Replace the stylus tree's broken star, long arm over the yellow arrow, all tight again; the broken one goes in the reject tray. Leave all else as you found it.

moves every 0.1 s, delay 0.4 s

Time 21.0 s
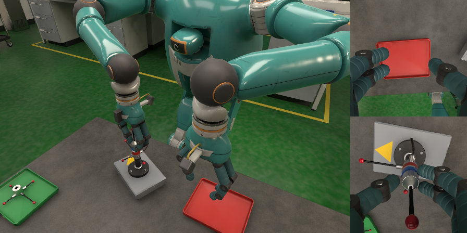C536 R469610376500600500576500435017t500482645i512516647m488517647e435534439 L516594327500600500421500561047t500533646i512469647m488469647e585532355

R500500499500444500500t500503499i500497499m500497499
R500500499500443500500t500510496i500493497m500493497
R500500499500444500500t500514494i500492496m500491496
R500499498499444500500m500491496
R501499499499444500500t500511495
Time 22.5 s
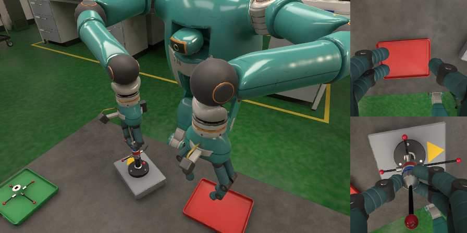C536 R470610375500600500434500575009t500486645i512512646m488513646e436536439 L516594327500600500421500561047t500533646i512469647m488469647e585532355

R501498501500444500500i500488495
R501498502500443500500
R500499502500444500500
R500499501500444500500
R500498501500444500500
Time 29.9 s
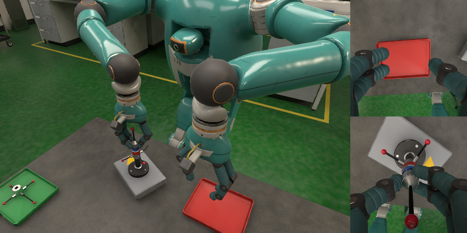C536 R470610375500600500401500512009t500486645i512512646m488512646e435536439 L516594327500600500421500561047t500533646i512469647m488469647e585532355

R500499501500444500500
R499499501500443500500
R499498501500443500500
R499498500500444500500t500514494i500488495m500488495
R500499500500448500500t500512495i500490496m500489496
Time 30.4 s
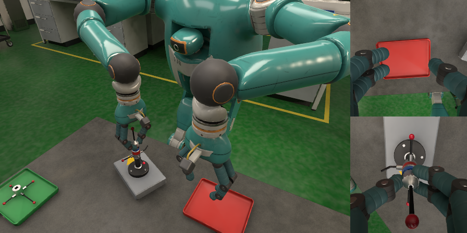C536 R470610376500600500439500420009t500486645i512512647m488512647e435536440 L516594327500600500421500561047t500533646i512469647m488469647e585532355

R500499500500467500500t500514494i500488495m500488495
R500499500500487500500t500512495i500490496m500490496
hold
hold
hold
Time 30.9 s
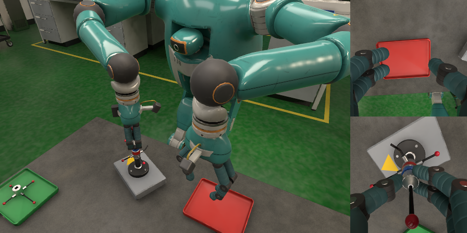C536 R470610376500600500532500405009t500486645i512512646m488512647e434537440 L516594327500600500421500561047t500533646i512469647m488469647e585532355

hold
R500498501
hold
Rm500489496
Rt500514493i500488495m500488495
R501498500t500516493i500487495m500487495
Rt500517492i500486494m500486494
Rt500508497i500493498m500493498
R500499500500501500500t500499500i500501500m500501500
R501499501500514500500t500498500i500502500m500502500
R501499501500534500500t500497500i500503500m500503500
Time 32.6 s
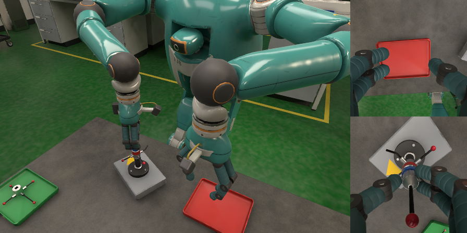C536 R470609376500600500474500403018t500482646i512517647m488517647e435536440 L516594327500600500421500561047t500533646i512469647m488469647e585532355

R499500499500557500500
R500501499500556500500
R500500499500556500500
R500500499500556500500
R500500499500557500500
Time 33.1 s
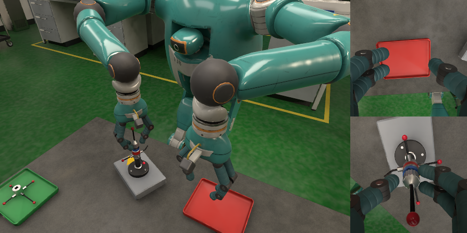C536 R470609376501600500404500474023t500480646i512520647m488520647e435536440 L516594327500600500421500561047t500533646i512469647m488469647e585532355

R499500499500556500500
R499500499500556500500
R499500499500557499500
R499500500500557499500
R499500500500556500500
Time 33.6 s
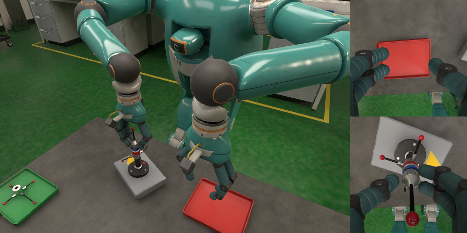C536 R470609375500600500428500570023t500480646i512520647m488520647e436536439 L516594327500600500421500561047t500533646i512469647m488469647e585532355

R499500500501556500500
R499499500501556500500
R499500501500556500500e499495500
R499500501500556500500
R499499501500556500500
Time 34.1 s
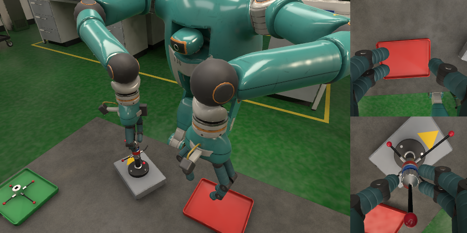C536 R470610375500600500524500597023t500480646i512520647m488520647e436536439 L516594327500600500421500561047t500533646i512469647m488469647e585532355

R499500501500556500500
R500500501500556500500
R500500501500557499500
R500500501500557499500
R500501501500556500500
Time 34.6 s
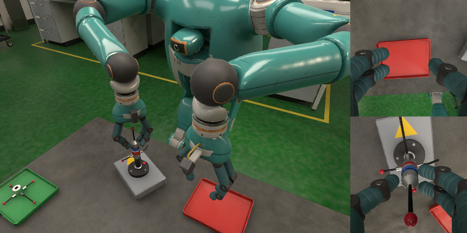C536 R469609375500600500596500529023t500480646i512520647m488520647e435534439 L516594327500600500421500561047t500533646i512469647m488469647e585532355

R501500501500543500500
R501499500500522500500
R500500500
hold
hold
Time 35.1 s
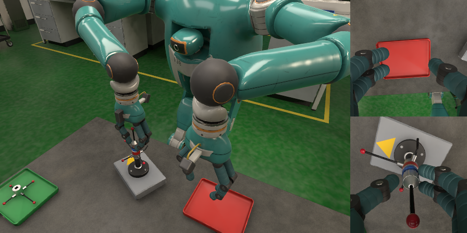C536 R469610376500600500577499437023t500480646i512520647m488520647e435533440 L516594327500600500421500561047t500533646i512469647m488469647e585532355

hold
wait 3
R500501500500499500500t500505500i500494500m500495500
R500501500500494500500
R500500500500476500500t500505500i500494500m500495500
R500499499500458500500t500505500i500494500m500495500
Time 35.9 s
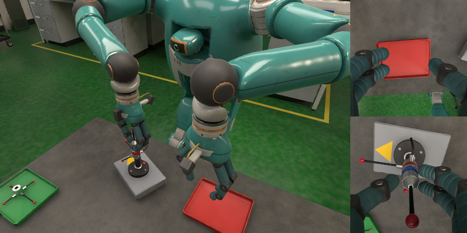C536 R469610376500600500574500433023t500480646i512520647m488520647e435533440 L516594327500600500421500561047t500533646i512469647m488469647e585532355

R499500499500448500500t500501500i500494500m500498500
R500500499500444500500t500502499i500498499
R500500499500444500500t500508497i500494497m500495498
R500500499500444500500t500515494i500490495m500490496
R501500499500443500500t500518491i500487494m500487494
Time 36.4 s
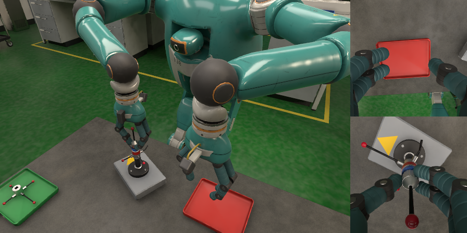C536 R469610376501600500598499480012t500485646i512513648m488514647e435534440 L516594327500600500421500561047t500533646i512469647m488469647e585532355

R501499499500443501500t500517492
R502499499499444500500t500517492i500486495m500487495
R502499499499444500500
R502499500500444500500
R502499500500444500500
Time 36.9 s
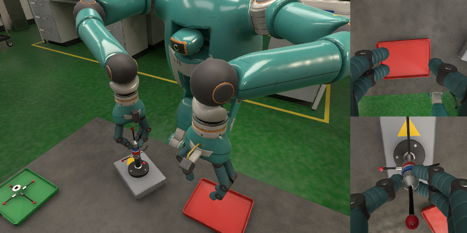C536 R469610375500600500567500574009t500486645i512512646m488513646e435535439 L516594327500600500421500561047t500533646i512469647m488469647e585532355

R502499500500443500500
R502499501499443500500
R502499501499444500500
R502499501500444500500
R502499501500444500500
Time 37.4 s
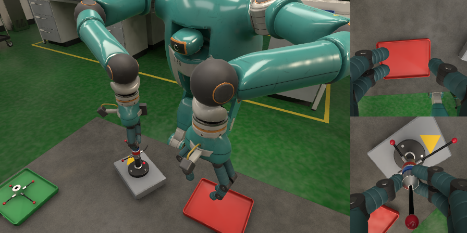C536 R470610375500600500470500595009t500486645i512512647m488513646e436536439 L516594327500600500421500561047t500533646i512469647m488469647e585532355

R501499502500443500500
R501499502500443500500
R501499502500444500500
R500499502500444500500
R500499502500443500500
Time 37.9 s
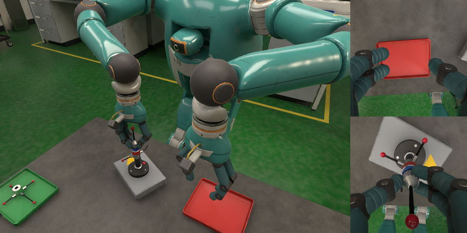C536 R470610375500600500402500522009t500487645i512512647m488513646e435536439 L516594327500600500421500561047t500533646i512469647m488469647e585532355

R500499502500443500500
R499499501500444500500
R499499501500444500500
R499499501500444500500
R499499500500444500500
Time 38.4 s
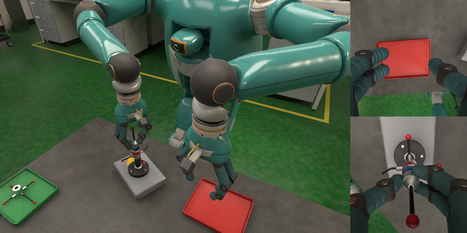C536 R470610376500600500432500427009t500487645i512512647m488513646e435537440 L516594327500600500421500561047t500533646i512469647m488469647e585532355

R499499500500447500500
R499499500500467500500
R500499500500488500500
hold
hold
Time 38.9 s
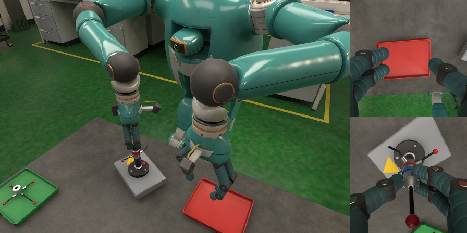C536 R470609376501600500527499404009t500487645i512512647m488513646e434537440 L516594327500600500421500561047t500533646i512469647m488469647e585532355

hold
hold
R500498500
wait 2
Rt500509497i500493497m500494498
R500499500500505501500t500501500i500499500m500499500
R501499500500524500500t500499500i500502500m500501500e502495499
R501499501500543500500t500498500i500503500m500503500
R501500500501553500500t500497499i500504499m500504499
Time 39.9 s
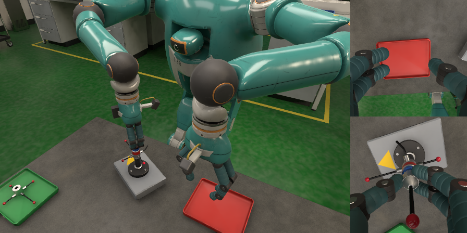C536 R470609376501600500537499407009t500486645i512512647m488513647e434537440 L516594327500600500421500561047t500533646i512469647m488469647e585532355

R501501500501555500500t500495499i500507499m500505499
R501501500500556500500m500504499
R501500500500556500500t500497500i500504500m500502500
R500500500500556500500i500501500
R500500499500556500500
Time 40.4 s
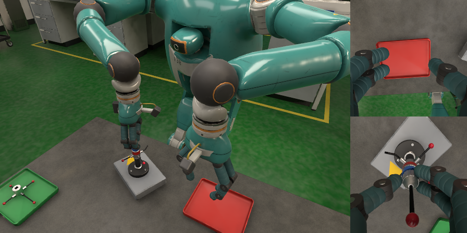C536 R470609376500600500464500407018t500482645i512516647m488518646e435536440 L516594327500600500421500561047t500533646i512469647m488469647e585532355

R500500499500557500500m500499500
R501500499500557500500
R500500499500556500500
R500500499500556500500
R499500499500556500500
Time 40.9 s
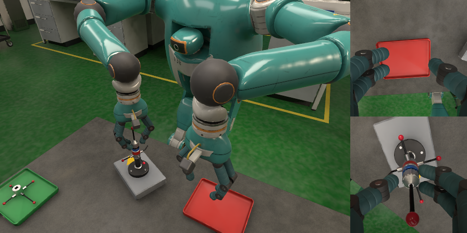C536 R470609376500600500401500484023t500479645i512520646m488520646e435536439 L516594327500600500421500561047t500533646i512469647m488469647e585532355

R499500499500556500500
R499500499500556500500
R499500499500556500500
R499500500500556500500
R499500500500556500500
